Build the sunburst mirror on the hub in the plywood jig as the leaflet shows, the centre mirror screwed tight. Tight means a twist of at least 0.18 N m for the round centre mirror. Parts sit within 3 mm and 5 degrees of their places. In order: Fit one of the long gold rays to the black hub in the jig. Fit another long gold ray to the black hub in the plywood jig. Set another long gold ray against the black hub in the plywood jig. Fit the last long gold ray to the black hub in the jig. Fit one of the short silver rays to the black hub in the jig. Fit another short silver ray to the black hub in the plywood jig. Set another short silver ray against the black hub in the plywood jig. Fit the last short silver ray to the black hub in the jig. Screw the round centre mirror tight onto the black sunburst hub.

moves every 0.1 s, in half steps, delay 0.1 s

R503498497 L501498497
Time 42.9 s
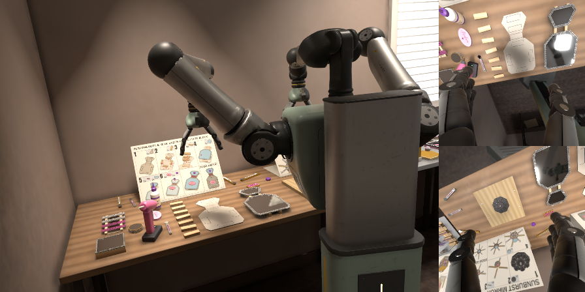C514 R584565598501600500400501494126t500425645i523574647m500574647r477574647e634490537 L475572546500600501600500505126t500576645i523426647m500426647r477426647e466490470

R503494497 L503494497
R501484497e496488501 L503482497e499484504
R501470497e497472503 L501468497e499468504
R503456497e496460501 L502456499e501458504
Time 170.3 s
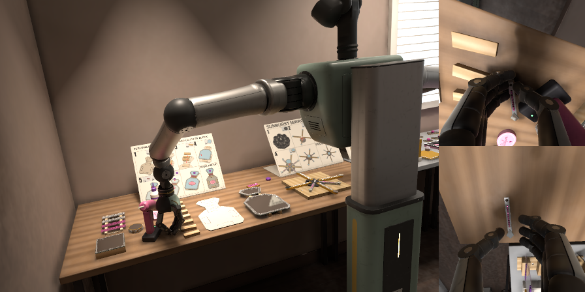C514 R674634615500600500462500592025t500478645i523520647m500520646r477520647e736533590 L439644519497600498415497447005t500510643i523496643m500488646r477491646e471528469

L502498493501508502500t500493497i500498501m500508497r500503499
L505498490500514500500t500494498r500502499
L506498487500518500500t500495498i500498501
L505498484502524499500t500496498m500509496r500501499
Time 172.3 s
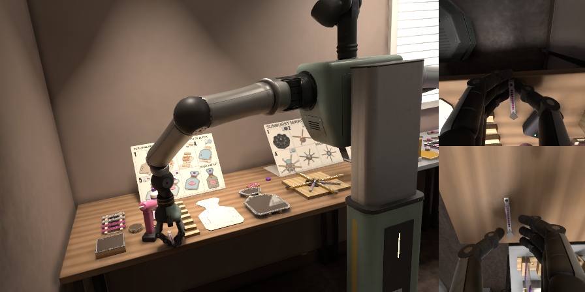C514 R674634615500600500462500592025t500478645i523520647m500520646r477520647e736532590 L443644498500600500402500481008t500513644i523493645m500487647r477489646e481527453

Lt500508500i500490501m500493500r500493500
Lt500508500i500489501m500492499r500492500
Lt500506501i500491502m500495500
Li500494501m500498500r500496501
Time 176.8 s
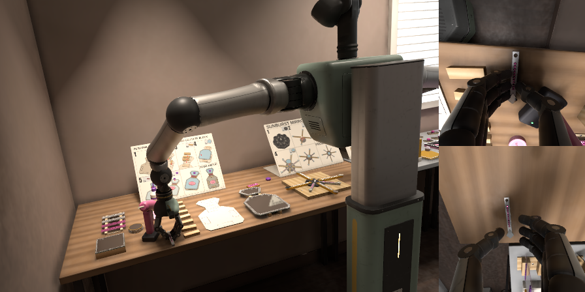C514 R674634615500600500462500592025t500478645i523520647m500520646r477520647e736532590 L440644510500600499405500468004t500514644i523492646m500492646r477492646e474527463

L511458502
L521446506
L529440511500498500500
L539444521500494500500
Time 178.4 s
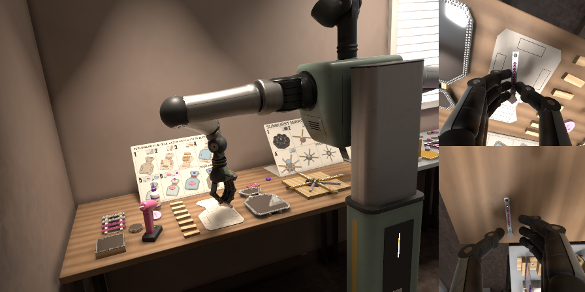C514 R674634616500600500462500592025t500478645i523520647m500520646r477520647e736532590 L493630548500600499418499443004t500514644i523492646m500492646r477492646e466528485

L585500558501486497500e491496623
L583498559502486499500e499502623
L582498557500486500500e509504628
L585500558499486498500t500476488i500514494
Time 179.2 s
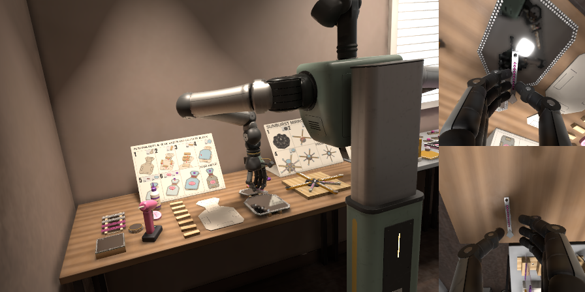C514 R674634616500600500462500592025t500478645i523520647m500520646r477520647e736532590 L527631573500600499430499428004t500514644i523492646m500492646r477492646e470530539

L585500558500488500500e567482612
L583498559500486500500e574490600
L583500559500486500500e570502584
L583500559502486499500e574506574
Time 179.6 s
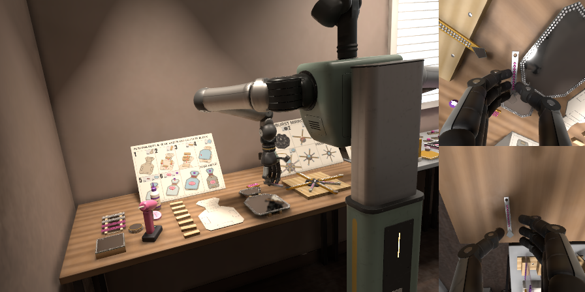C514 R674634616500600500462500592025t500478645i523520647m500520646r477520647e736532590 L548631588500600499439499421004t500514644i523491646m500492646r477492646e484529562

L583500559501486497500e581498570
L583500559501486497500e588486567
L581500557500488500500e590492560
L581500557500488500500e584504548
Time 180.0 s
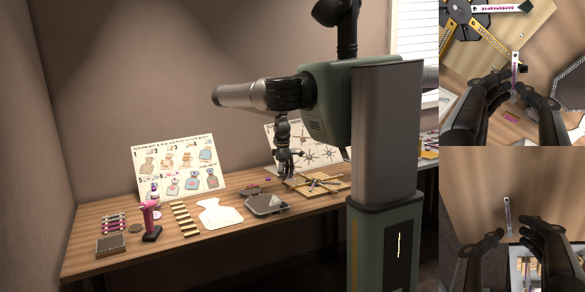C514 R674634616500600500462500592025t500478645i523520647m500520646r477520647e736532590 L567631601500600499448500415004t500514644i523491646m500492646r477492646e502528578

L572500550502488499500e571510535
L558504542502490499500
L541514528502494499500
L527520518502496499500
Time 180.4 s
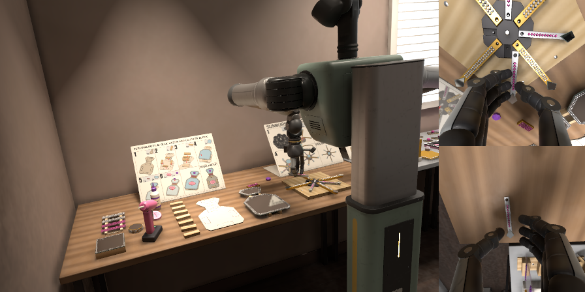C514 R674634616500600500462500592025t500478645i523520647m500520646r477520647e736532590 L581632612500600499455499411004t500514644i523491646m500492646r477492646e518529587

L513522508
L505518503t500477488i500515493m500513494r500513494
hold
L499502498
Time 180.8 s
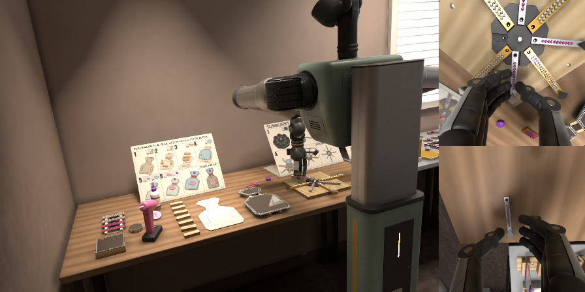C514 R674634616500600500462500592025t500478645i523520647m500520646r477520647e736532590 L584637614500600500456500410004t500514644i523492646m500492646r477492646e523533588

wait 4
L497498497
L494498496
hold
hold
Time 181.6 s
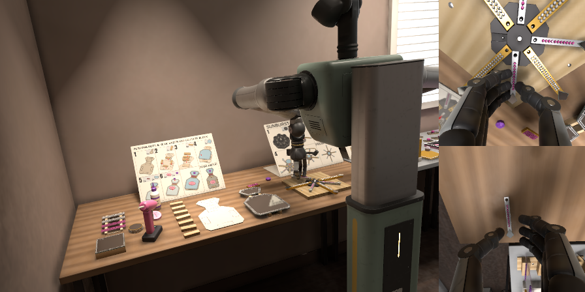C514 R674634616500600500462500592025t500478645i523520647m500520646r477520647e736532590 L584637614500600500456500410004t500514644i523492646m500492646r477492646e523533588

hold
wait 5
L499502496499500498500
L497506497499502498500
L495506497499502498500
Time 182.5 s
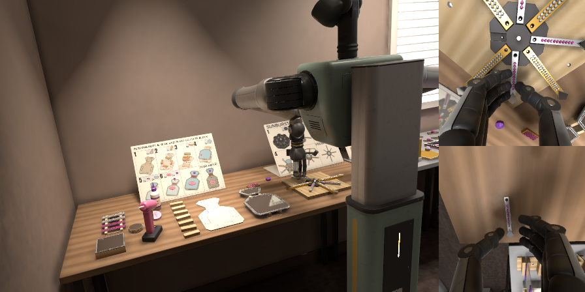C514 R674634616500600500462500592025t500478645i523520647m500520646r477520647e736532590 L584637614501600500456500410004t500514644i523492646m500492646r477492646e522533588

L495506497499502496500
hold
hold
L499498498500502500500
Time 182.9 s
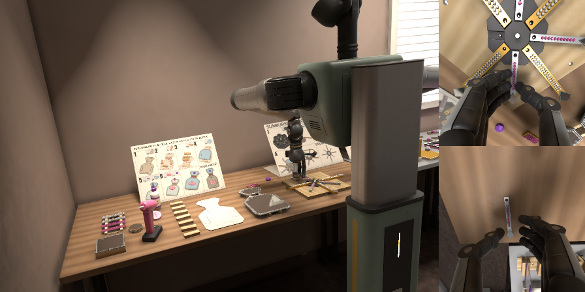C514 R674634616500600500462500592025t500478645i523520647m500520646r477520647e736532590 L583639614502600499454500411004t500514644i523492646m500492646r477492646e521534587

hold
hold
hold
Lt500477489i500516492
hold
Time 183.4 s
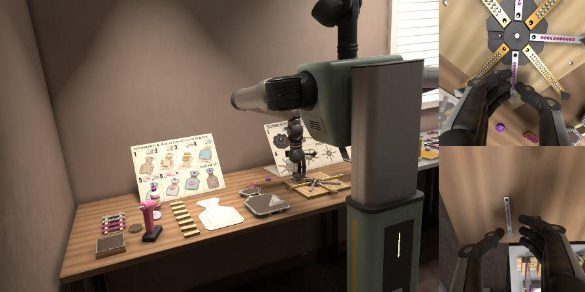C514 R674634616500600500462500592025t500478645i523520647m500520646r477520647e736532590 L583639614502600499454500411004t500514644i523492646m500492646r477492646e521534587

hold
hold
hold
L499502498
L499504498
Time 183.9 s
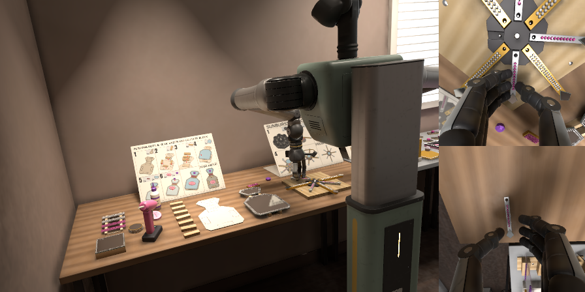C514 R674634616500600500462500592025t500478645i523520647m500520646r477520647e736532590 L583639614502600499454500411004t500514644i523492646m500492646r477492646e521534587

L499506496
L499508496
L497508499
L497508499
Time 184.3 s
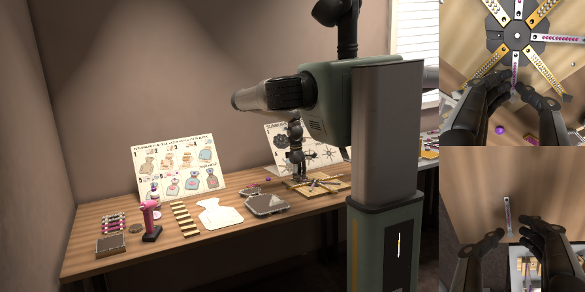C514 R674634616500600500462500592025t500478645i523520647m500520646r477520647e736532590 L583640614502600499454500411004t500514644i523492646m500492646r477492646e521535587

hold
hold
hold
L497502497t500488495i500508496m500506497r500506497
L497498497t500499500i500501500m500501500r500501500
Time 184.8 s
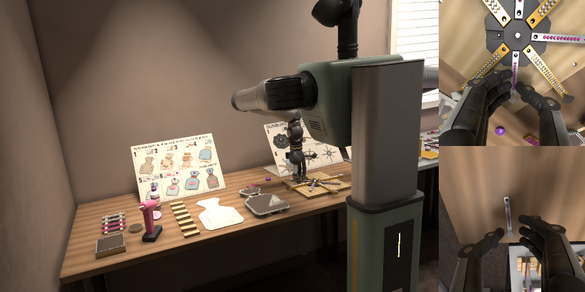C514 R674634616500600500462500592025t500478645i523520647m500520646r477520647e736532590 L583641614502600499454500411004t500514644i523492646m500493646r477493646e522536587

Lt500501500i500499500m500499500r500499500
L499498498
L499498498t500500499i500499500m500499500r500499500
Lt500501500m500499500r500499500
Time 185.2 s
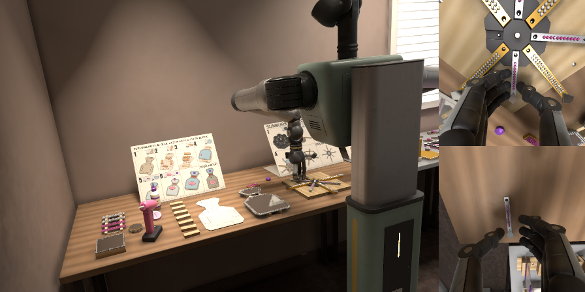C514 R674634616500600500462500592025t500478645i523520647m500520646r477520647e736532590 L583641614502600499454500411008t500517645i523490647m500491646r477491646e522536587

Lt500504500i500495500m500494500r500495500
Lt500506500i500492500m500492500r500490500
hold
Lt500502500r500495500
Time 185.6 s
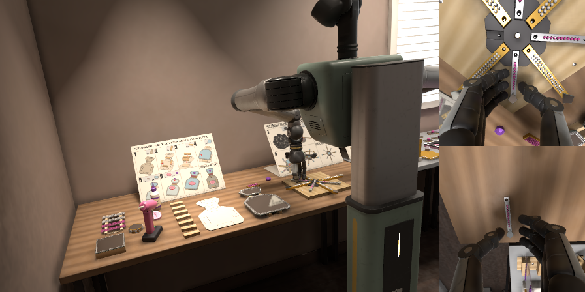C514 R674634616500600500462500592025t500478645i523520647m500520646r477520647e736532590 L583641614502600499454500411017t500520645i523485647m500485646r477485646e522536587

L499496496t500499500m500498500
L497486497t500498500
L495476497t500501500i500497500m500496500r500497500
L482460491t500505500i500493500m500493500r500494500e482470498
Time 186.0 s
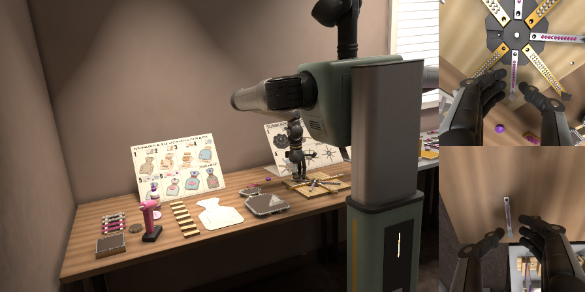C514 R674634616500600500462500592025t500478645i523520647m500520646r477520647e736532590 L583639614502600499454500411021t500521645i523482647m500483646r477482646e521535587

Re499500503 L463450483t500509500i500490500m500490500r500491500
L435458476t500511500i500489500m500489500r500489500
L413474468501500502500t500512500i500489500m500488500r500488500
L403486463t500512500i500488500m500488500r500488500
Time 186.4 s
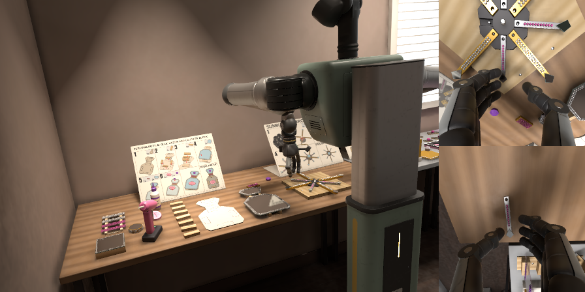C514 R674634616500600500462500592025t500478645i523520647m500520646r477520647e736532590 L575631611502600499454500411036t500528645i523473647m500473646r477474646e512528584

L402486466t500513500i500488500m500488500r500488500
L408490466501500502500t500511500i500489500m500490500r500489500
L415490465t500508500m500493500r500493500e436480448
L427490472
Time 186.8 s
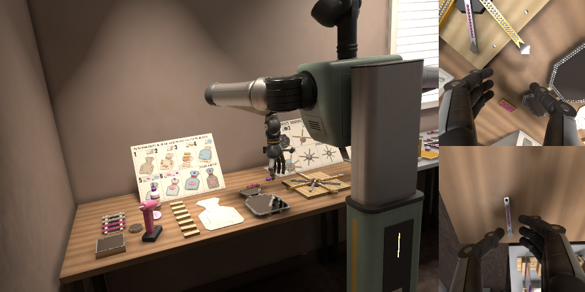C514 R674634616500600500462500592025t500478645i523520647m500520646r477520647e736532590 L555628604501600500454500411063t500541645i523460647m500460646r477460647e495525573

L442494479
L459496486
L475496489
L489498493
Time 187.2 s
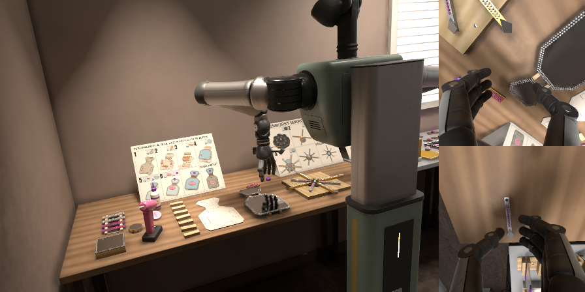C514 R674634616500600500462500592025t500478645i523520647m500520646r477520647e736532590 L541627599501600500454500411071t500545645i523456647m500456646r477457647e486523564

L497500497501500502500
hold
hold
R501506496
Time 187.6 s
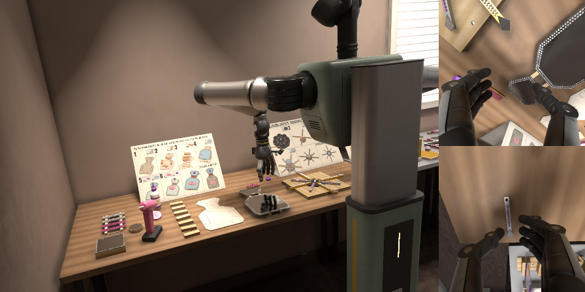C514 R674634616500600500462500592025t500478645i523520647m500520646r477520647e736532590 L540627599500600500454500411071t500545645i523456647m500456646r477457647e485522563

R503514495
R504528494500502500500
R506536494
R506532494
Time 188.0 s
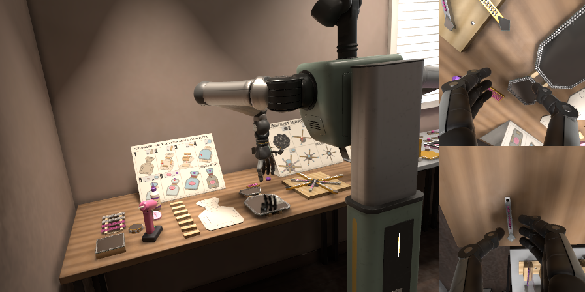C514 R675639615500600500462500593025t500478645i523520647m500520646r477520647e736533590 L540627599500600500454500411071t500545645i523456647m500456646r477457647e485522563

R503526495t500501500i500498500m500499500r500498500
R501518497t500505500i500495500m500495500r500495500
R499512496r500495500
R499506498t500505500i500495500m500495500r500495500
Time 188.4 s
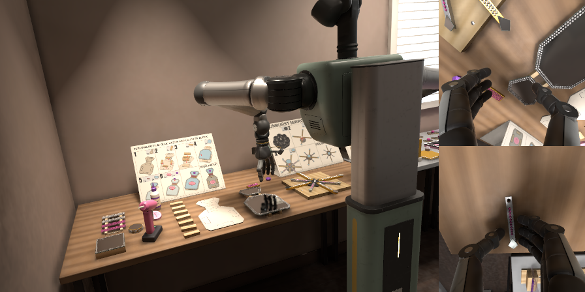C514 R675644615500600500463500593021t500480645i523517647m500518646r477518647e735535590 L540627599500600500454500411071t500545645i523456647m500456646r477457647e485522563

Rt500505500i500495500m500495500r500495500
Ri500495500m500495500r500495500 L499498498
R499506498t500505500i500495500m500495500r500495500
Rt500505500i500495500m500495500r500495500
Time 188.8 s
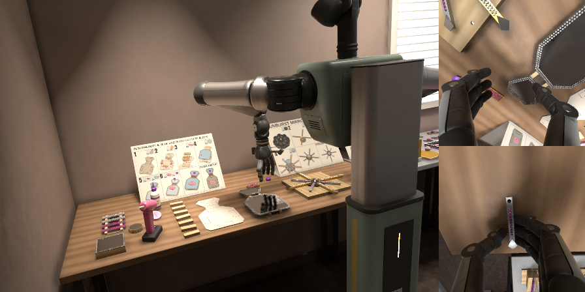C514 R676644614500600500462500593012t500483645i523512647m500512647r477513647e735535590 L540627599500600500454500411071t500545645i523456647m500456646r477457647e485522563

Rt500505500i500495500m500495500r500495500
R498506501501500502500t500503500i500495500m500495500r500495500
Rt500502500i500499500m500499500r500499500
Rt500511496i500495498m500496498r500496498
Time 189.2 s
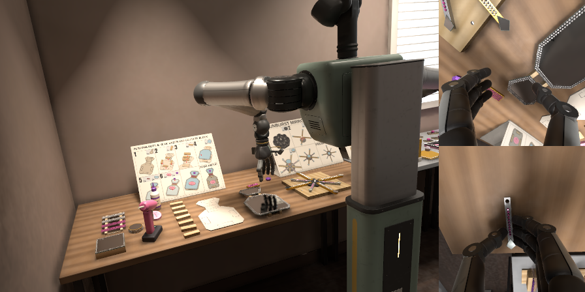C514 R676644614500600499462501593007t500483646i523509647m500508647r477509647e735535590 L540627599500600500454500411071t500545645i523456647m500456646r477457647e485522563

Rt500521490i500491495m500491495r500491495
Rt500527486i500487494m500487494r500487494
Rt500526486i500488494m500488494
Rt500525487
Rr500489495
R498502501
R498494501
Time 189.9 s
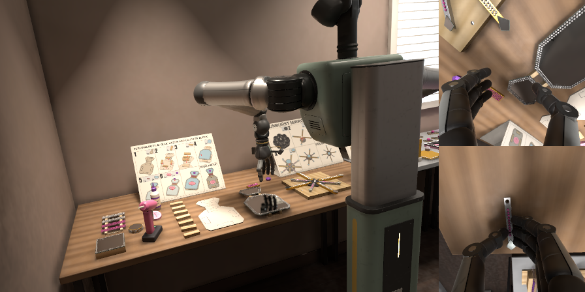C514 R676644614500600499462501593004t500485644i523508646m500507646r477508646e735535590 L540627599500600500454500411071t500545645i523456647m500456646r477457647e485522563

R496482501
R494458500500498500500
R483440499500494500500
R456446500500488500500
